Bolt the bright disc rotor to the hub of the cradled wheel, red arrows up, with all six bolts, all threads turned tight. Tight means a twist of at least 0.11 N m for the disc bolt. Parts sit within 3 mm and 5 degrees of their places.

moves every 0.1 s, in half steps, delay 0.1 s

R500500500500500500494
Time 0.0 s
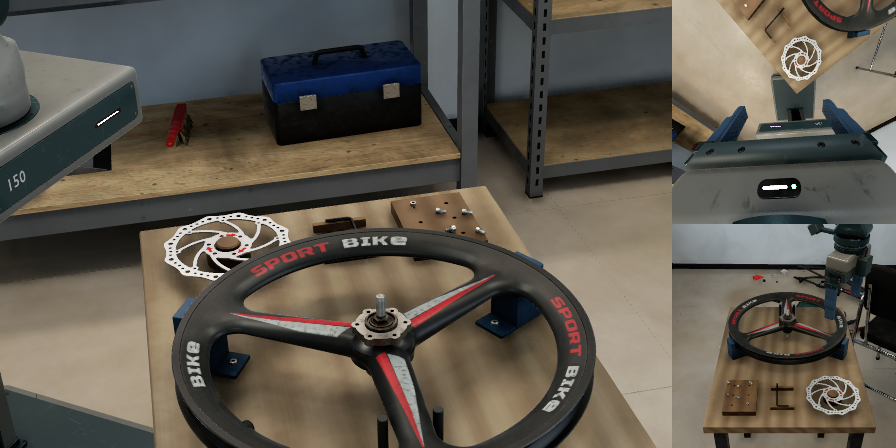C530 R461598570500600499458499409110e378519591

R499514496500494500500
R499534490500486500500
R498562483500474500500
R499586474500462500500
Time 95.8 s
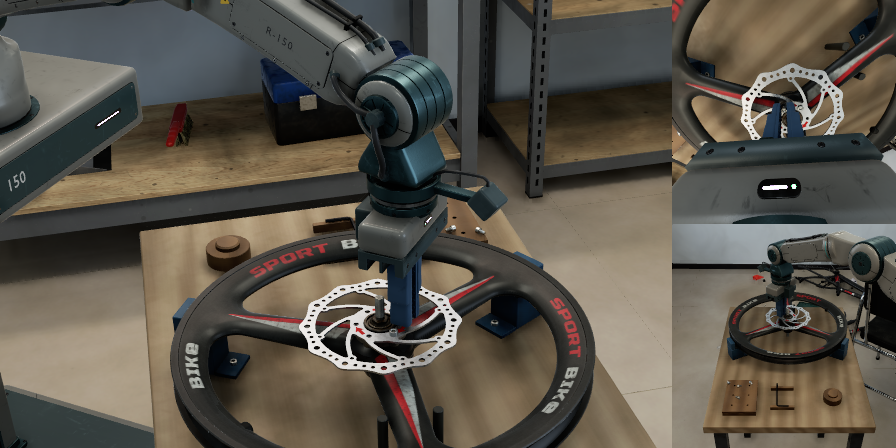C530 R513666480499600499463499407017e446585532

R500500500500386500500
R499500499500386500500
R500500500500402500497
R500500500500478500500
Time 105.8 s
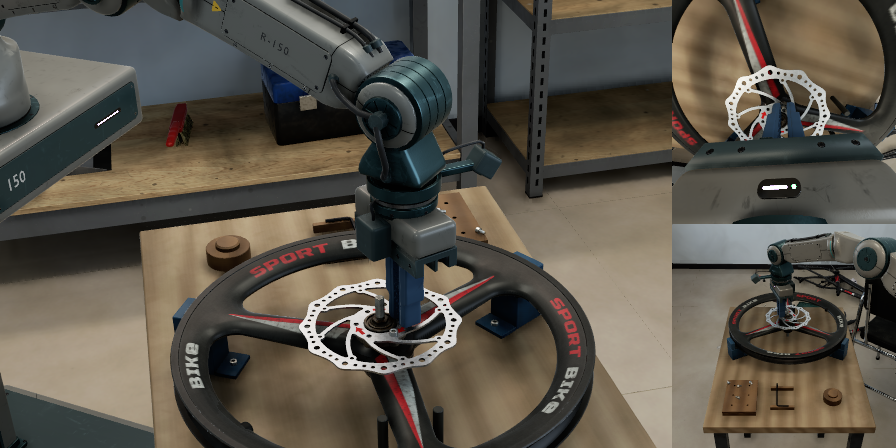C530 R513666480499600499541500409007e443586529

R500500500499614499500
R500500500500614500500
R501500501500598500497
R501500501500522500500
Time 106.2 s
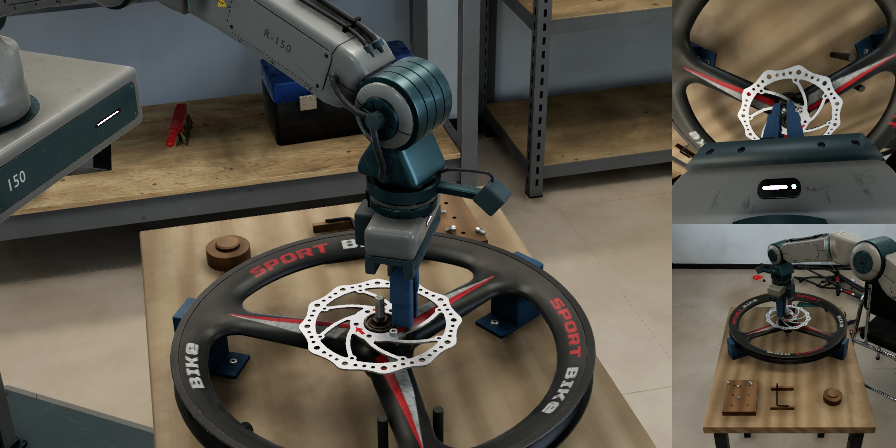C530 R513666480499600499461499408007e445585531

R501500501500438500505
R500498500500394500500
R499498499500386500500
R499498499500388500500
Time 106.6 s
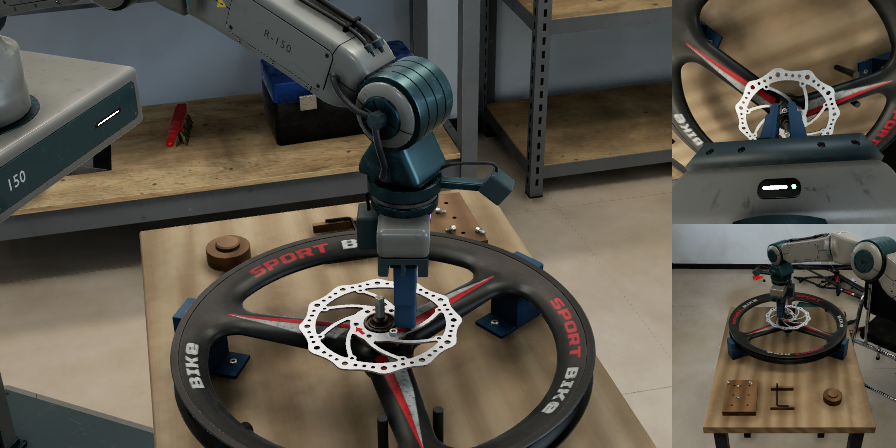C530 R513666480499600499502499400012e444585531

R500500500501402501497
R500500500500478500500
R500502500500562500490
R500500500499604499500
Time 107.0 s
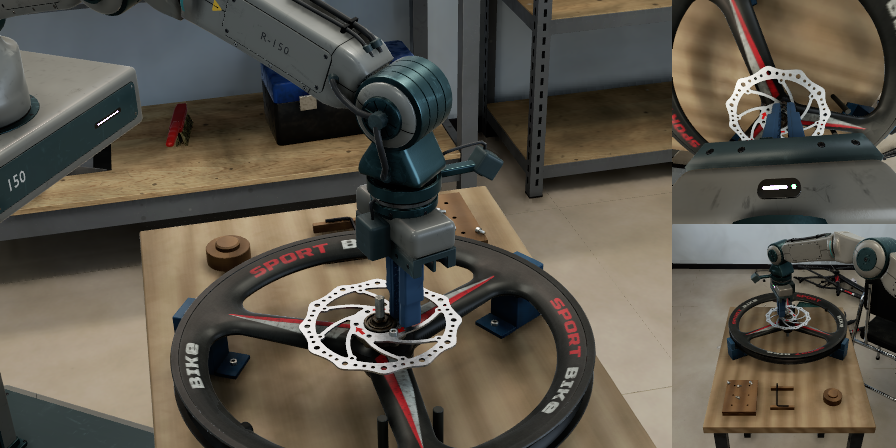C530 R513666480499600499540499408007e443586529

R500500500500612500500
R500500500500614500500
R501500501499600501497
R501500501500522500500
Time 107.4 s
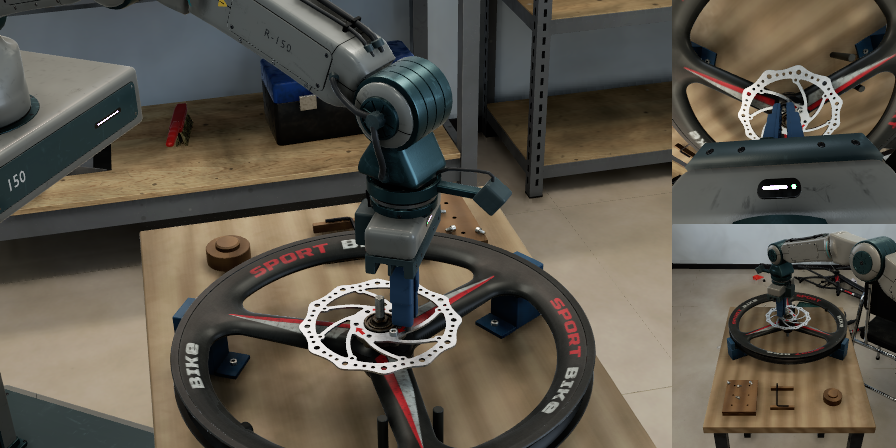C530 R513666480499600499461499408007e445585531

R501500501500438500506
R500500500500394500500
R499500499500386500500
R499500499501386501500
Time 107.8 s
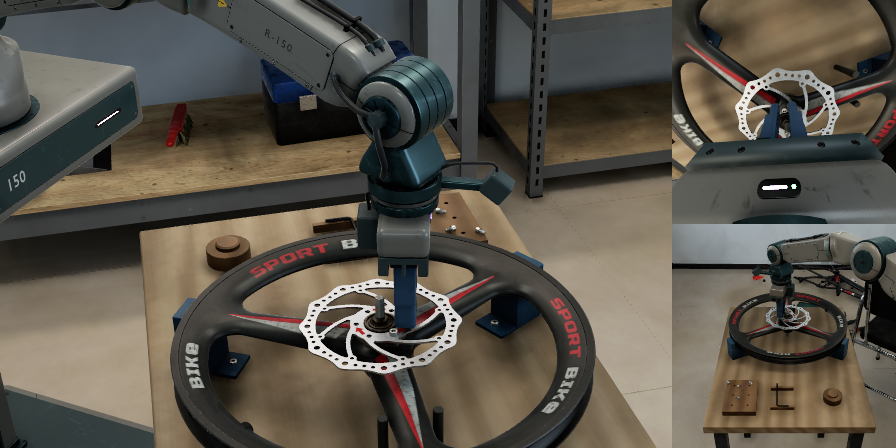C530 R513666480499600499502499400013e445585531

R500500500501402501496
R500500500500478500500
R500498500499562499492
R500498500499606499500
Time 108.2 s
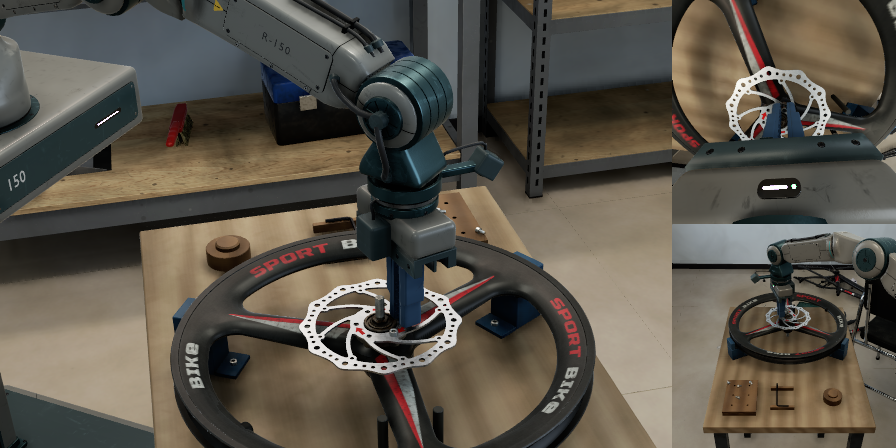C530 R513666480499600499540499408007e443586529

R500498500500614500500
R500498500500612500500
R500498500499598499497
R500498500499522499500
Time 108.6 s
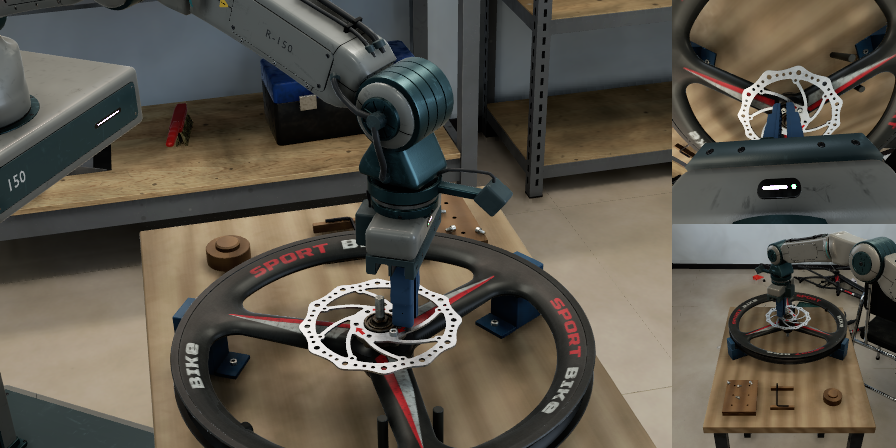C530 R513666480499600499462499408006e445586531

R501498501500440500506
R499498501501396501500
R499502501501386501500
R499502499500386500500
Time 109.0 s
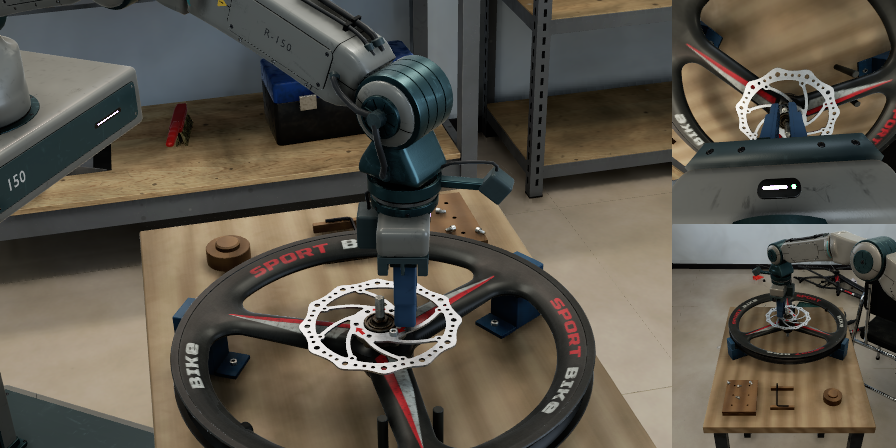C530 R513666480499600499502499400012e445585531

R500500500500402500497
R500498500500478500500
R500500500500560500491
R500500500500604500500
